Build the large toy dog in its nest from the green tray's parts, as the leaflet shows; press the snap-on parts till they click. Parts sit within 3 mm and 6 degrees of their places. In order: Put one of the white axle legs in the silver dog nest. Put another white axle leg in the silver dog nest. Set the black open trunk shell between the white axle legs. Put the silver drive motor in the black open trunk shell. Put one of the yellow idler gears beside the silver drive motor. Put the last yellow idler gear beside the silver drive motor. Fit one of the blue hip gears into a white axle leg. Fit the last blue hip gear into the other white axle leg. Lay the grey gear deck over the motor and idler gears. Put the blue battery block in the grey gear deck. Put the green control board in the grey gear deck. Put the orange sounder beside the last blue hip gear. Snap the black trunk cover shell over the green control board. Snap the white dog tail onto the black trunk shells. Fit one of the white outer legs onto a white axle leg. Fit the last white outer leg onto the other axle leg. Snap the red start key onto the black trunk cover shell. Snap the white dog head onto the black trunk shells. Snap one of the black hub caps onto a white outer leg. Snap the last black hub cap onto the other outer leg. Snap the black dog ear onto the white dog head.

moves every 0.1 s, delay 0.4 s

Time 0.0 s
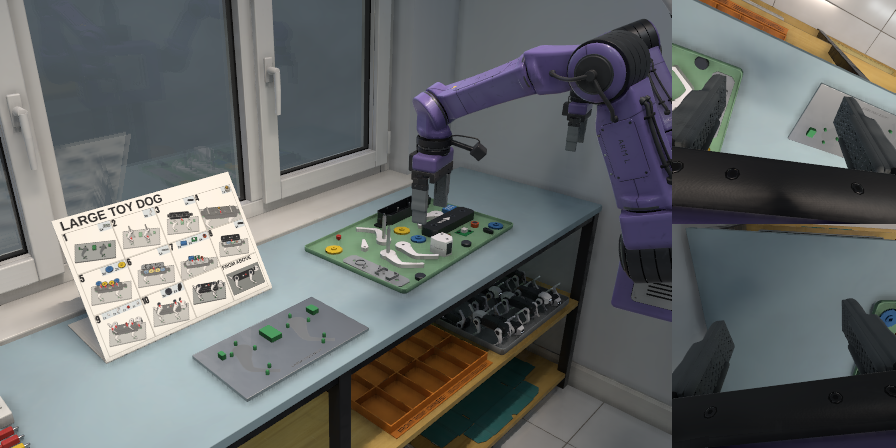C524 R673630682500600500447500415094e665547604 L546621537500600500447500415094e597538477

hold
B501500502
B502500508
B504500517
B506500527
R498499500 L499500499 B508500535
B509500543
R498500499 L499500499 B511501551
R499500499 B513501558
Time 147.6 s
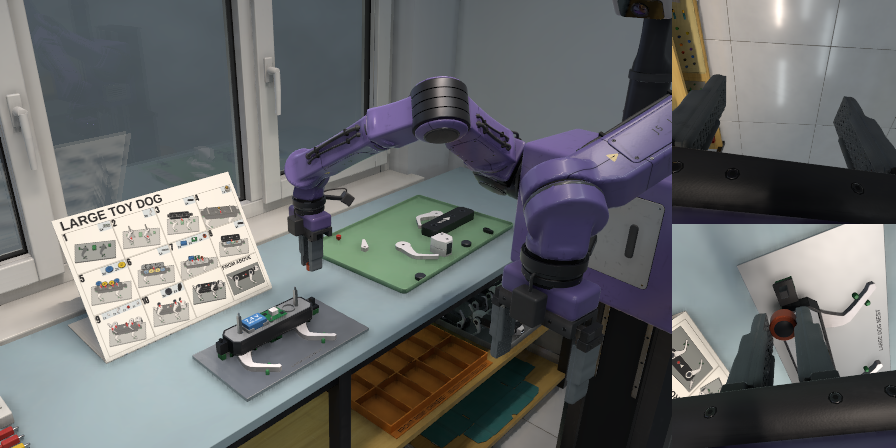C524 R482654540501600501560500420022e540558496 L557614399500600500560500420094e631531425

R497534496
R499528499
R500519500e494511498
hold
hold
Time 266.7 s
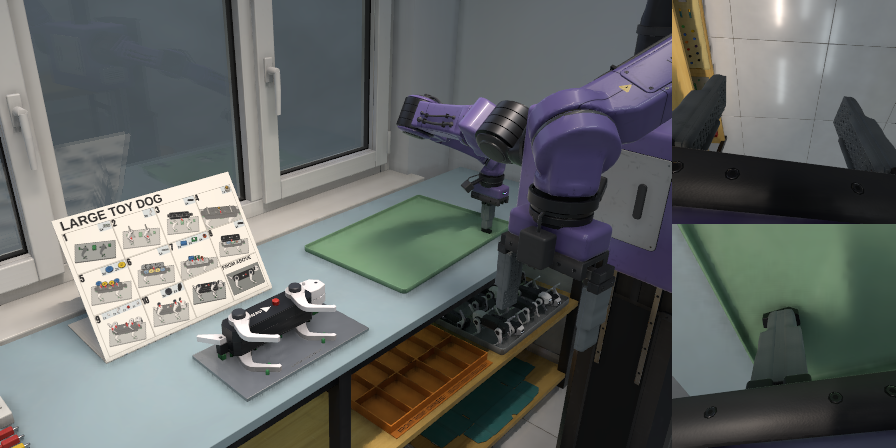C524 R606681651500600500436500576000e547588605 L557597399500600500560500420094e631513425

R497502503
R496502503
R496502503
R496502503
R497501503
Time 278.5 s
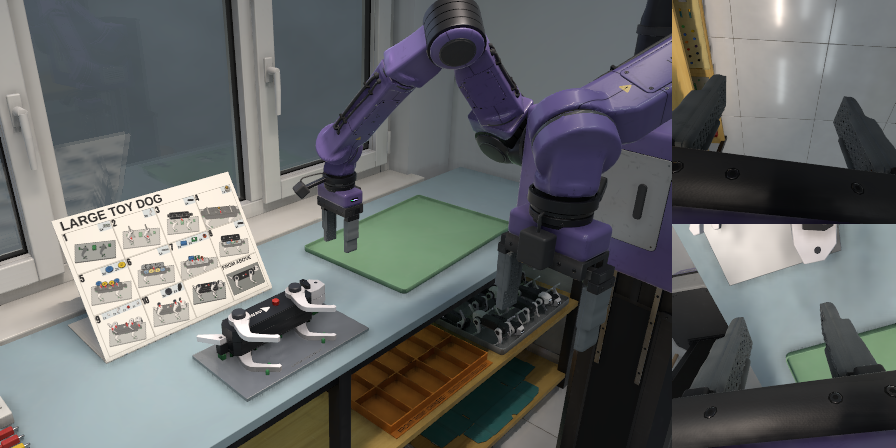C524 R500642544500600500439500579060e545529504 L557597399500600500560500420094e631513425

hold
hold
hold
hold
hold
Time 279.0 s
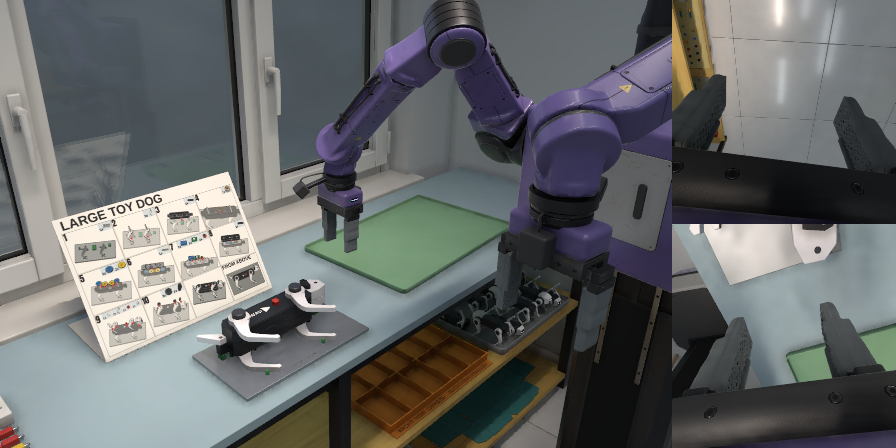C524 R500642544500600500439500579060e545529504 L557597399500600500560500420094e631513425

done
